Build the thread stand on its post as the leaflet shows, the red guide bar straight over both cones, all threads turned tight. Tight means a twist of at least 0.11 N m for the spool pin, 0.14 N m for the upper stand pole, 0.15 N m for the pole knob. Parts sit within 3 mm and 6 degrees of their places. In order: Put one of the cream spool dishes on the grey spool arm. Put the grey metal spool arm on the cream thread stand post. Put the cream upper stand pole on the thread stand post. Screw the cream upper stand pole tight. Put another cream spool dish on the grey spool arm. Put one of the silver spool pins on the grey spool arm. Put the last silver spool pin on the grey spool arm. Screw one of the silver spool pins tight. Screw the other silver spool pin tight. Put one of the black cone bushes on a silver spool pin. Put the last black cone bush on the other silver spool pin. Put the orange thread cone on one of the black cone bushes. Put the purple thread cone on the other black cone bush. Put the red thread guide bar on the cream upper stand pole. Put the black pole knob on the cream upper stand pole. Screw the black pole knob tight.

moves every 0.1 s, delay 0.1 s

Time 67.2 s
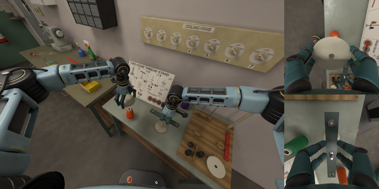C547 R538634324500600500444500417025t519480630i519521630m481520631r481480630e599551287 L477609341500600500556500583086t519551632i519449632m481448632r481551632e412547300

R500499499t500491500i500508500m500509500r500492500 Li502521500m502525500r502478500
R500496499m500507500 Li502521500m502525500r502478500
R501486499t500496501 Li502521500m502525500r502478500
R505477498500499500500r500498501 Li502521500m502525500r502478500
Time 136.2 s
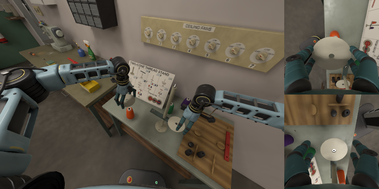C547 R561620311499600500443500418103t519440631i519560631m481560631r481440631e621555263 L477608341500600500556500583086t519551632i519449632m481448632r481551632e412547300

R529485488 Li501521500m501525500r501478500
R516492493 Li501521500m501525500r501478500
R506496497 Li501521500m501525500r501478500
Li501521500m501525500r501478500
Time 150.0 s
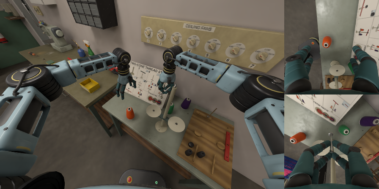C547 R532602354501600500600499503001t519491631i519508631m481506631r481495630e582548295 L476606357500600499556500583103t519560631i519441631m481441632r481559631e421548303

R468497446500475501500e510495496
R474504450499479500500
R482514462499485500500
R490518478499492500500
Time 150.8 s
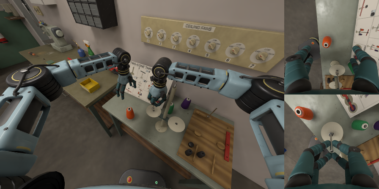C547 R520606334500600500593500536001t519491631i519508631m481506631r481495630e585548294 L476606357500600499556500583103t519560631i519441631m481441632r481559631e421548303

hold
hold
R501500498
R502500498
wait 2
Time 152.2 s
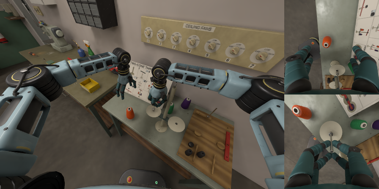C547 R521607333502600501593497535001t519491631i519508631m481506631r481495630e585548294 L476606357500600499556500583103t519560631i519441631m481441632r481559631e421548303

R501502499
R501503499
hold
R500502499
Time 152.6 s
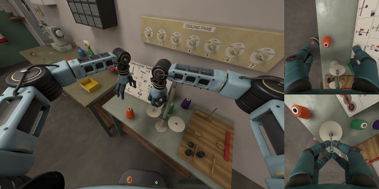C547 R521607334502600501593498535001t519491631i519508631m481506631r481495630e585549294 L476606357500600499556500583103t519560631i519441631m481441632r481559631e421548303

R500502498
hold
hold
hold
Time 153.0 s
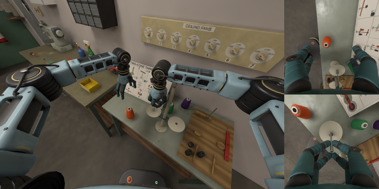C547 R521608333502600501593498535001t519491631i519508631m481506631r481495630e585549294 L476606357500600499556500583103t519560631i519441631m481441632r481559631e421548303

R500500499501505500500
R499500499501511500500
R497500498500520500500
R496500498500529500500
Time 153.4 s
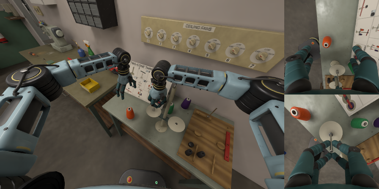C547 R520608333502600501596497528001t519491631i519508631m481506631r481495630e586549294 L476606357500600499556500583103t519560631i519441631m481441632r481559631e421548303

R495500498500539500500
R493500499500547499500
R493500500500552499500
R493500502500554499500
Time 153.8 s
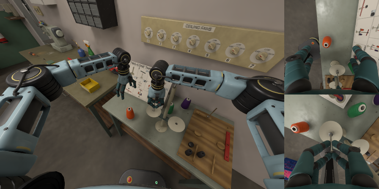C547 R518608333503600500598497482001t518491631i519508631m481506631r481495630e584549295 L476606357500600499556500583103t519560631i519441631m481441632r481559631e421548303

R493500503500555500500
R494500504500555500500
R495500505500555500500
R497500506500555500500
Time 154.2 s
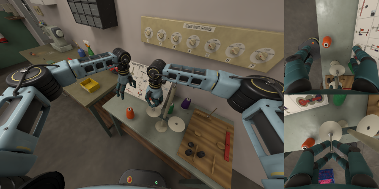C547 R516609334502600498568497427001t518491631i519508631m481506631r481495630e581550296 L476606357500600499556500583103t519560631i519441631m481441632r481559631e421548303

R498500506500555500500
R499500506500552500500
R500500504500537500500
hold
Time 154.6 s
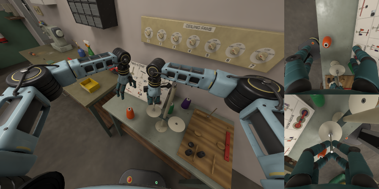C547 R515609337500600497511497401001t518491631i519508631m481506631r481495630e579550296 L476606357500600499556500583103t519560631i519441631m481441632r481559631e421548303

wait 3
R501501498t500507497i500491496m500492496r500509496
Rt500502499i500497499m500497499r500503499
R501500499t500499500i500501500m500501500r500499500
Rt500497500i500503500m500503500r500497500
R500499499t500495500i500505500m500505500r500495500
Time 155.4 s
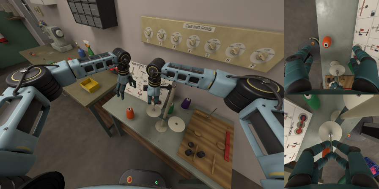C547 R514609337500600497501497400003t518490631i519508631m481507631r481494631e578550296 L476606357500600499556500583103t519560631i519441631m481441632r481559631e421548303

R500498499t500491500i500510500m500509500r500490500
R500492499t501494500i500508500r500490500
R500485499m500506500
R500473499i500502500r500496500
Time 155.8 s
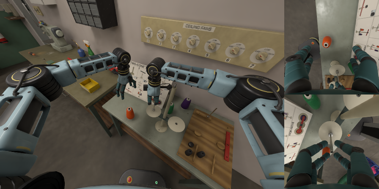C547 R514608337500600497501497400018t518482631i519516631m481514631r481486631e578550296 L476606357500600499556500583103t519560631i519441631m481441632r481559631e421548303

R500464499m500502500
R500465499
R500473499
R500484499
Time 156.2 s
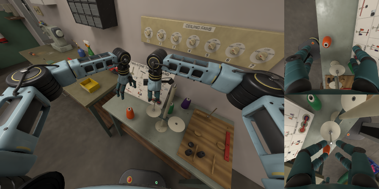C547 R514598338500600497501497400020t519482631i519518631m481518631r481483631e578545296 L476606357500600499556500583103t519560631i519441631m481441632r481559631e421548303

hold
hold
hold
hold
R507497506500496500500
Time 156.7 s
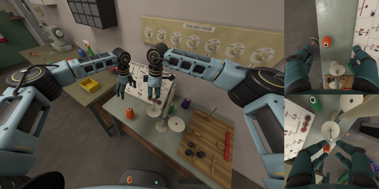C547 R514594338500600497501497400020t519482631i519518631m481518631r481483631e578544296 L476606357500600499556500583103t519560631i519441631m481441632r481559631e421548303

R515494515500491500500
R526490528501484500500
R534488537501479500500
R541488540501475500500
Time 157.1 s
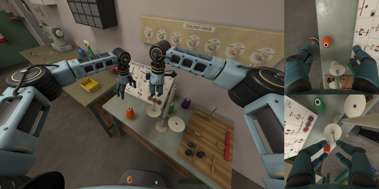C547 R518592342500600497510497401020t519482631i519518631m481518631r481483631e578543296 L476605357500600499556500583103t519560631i519441631m481441632r481559631e421548303

R545490538501474500500
R548495529501474500500
R552500518502474500500
R557508505502473500500
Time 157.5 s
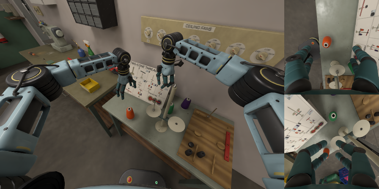C547 R533589356501600497539497408020t519482631i519518631m481518631r481482631e578543296 L476606357500600499556500583103t519560631i519441631m481441632r481559631e421548303

R561514495502473500500
R563520487501474500500
R564522483501474500500
R565523481500474500500
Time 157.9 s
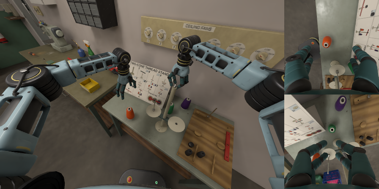C547 R552593357501600499566499425020t519482631i519518631m481518631r481482631e591545291 L476605357500600499556500583103t519560631i519441631m481441632r481559631e420548303

R565523480500474500500e540508471
R565523480500474500500
R565523480500474500500
R565523481500474500500
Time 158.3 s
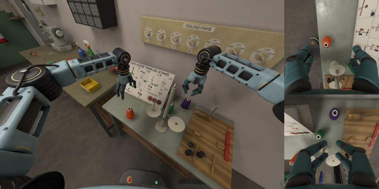C547 R575601351501600500586499448020t519482631i519518631m481518631r481482631e606548281 L476605357500600499556500583103t519560631i519441631m481441632r481559631e420548303

R565523482500474500500
R565523482500473500500
R566524483500473500500
R566523483500473500500
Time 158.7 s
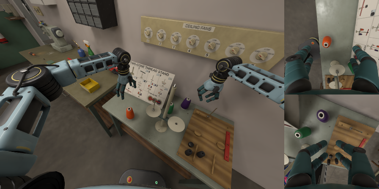C547 R597610345500600500597500477020t519482631i519518631m481518631r481482631e616552270 L476605357500600499556500583103t519560631i519441631m481441632r481559631e420548303

R564523483500474500500
R557525485500477500500
R546526488501481500500
R529520492501488499500
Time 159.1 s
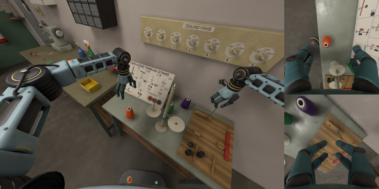C547 R619618340499600500600501508020t519482631i519518631m481518631r481482631e620555264 L476605357500600499556500583103t519560631i519441631m481441632r481559631e420548303

hold
hold
hold
hold
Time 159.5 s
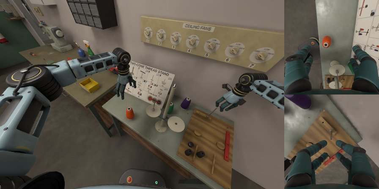C547 R627624339500600500598500518020t519482631i519518631m481518631r481482631e620556263 L476605357500600499556500583103t519560631i519441631m481441632r481559631e420548303

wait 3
R498498499
R497498499
hold
hold
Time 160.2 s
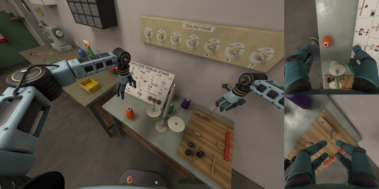C547 R627623339500600501598500518020t519482631i519518631m481518631r481482631e620556262 L476605357500600499556500583103t519560631i519441631m481441632r481559631e420548303

hold
R499507499
R499516499499500500500
R499527500
R499534500
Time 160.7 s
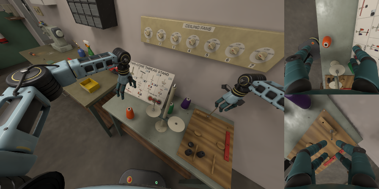C547 R627624339500600500598500518020t519482631i519518631m481518631r481482631e620557263 L476605357500600499556500583103t519560631i519441631m481441632r481559631e420548304

R499533500
R499527499
R499516498
R499507498
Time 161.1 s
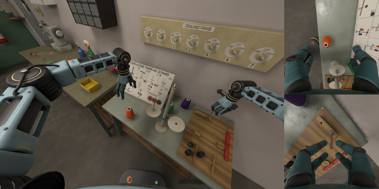C547 R626637339500600499598500518020t519482631i519518631m481518631r481482631e618561266 L476605357500600499556500583103t519560631i519441631m481441632r481559631e420548303

hold
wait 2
Rt500504500i500495500m500495500r500504500
hold
Rt500504500i500495500r500504500
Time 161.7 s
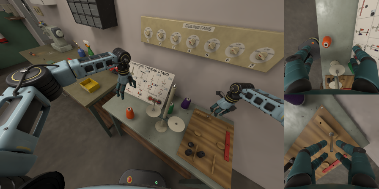C547 R627639339500600500598500518019t519482631i519517631m481517631r481483631e618562266 L476605357500600499556500583103t519560631i519441631m481441632r481559631e420548303

Rt500504500i500495500m500495500r500504500
Rt500504500i500495500m500495500r500504500
Rt500504500i500495500m500495500r500504500
Rt500504500i500495500m500495500r500504500
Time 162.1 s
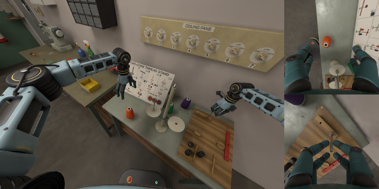C547 R627639339500600500598500518006t519488631i519511631m481511631r481488631e618562266 L476605357500600499556500583103t519560631i519441631m481441632r481559631e420548303

Rt500504500i500495500m500495500r500504500
Rt500499500i500500499m500495500r500504500
Ri500500499r500504500
Rt500503499i500494498m500497499r500502499
Rt500507497i500489496m500493496r500507496
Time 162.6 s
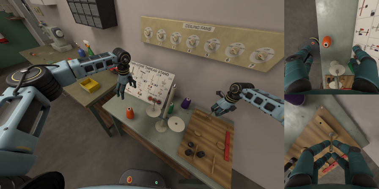C547 R627639339500600500598500518004t519489631i519509631m481506632r481492631e618562266 L476605357500600499556500583103t519560631i519441631m481441632r481559631e420548303

Rt500510496i500485494m500488493r500511494
Rt500510496i500485493r500512494
R499494499e499495503
R498487499
R492479497
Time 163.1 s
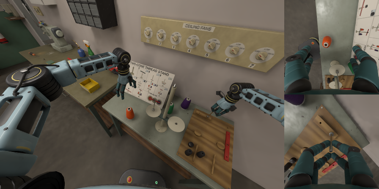C547 R626639339500600499598500518001t519491631i519508631m481504630r481493630e618561266 L476605357500600499556500583103t519560631i519441631m481441632r481559631e420548303

R481474492500499500500
R468471487500498500500
R456470483500497501500
R449469481500496501500
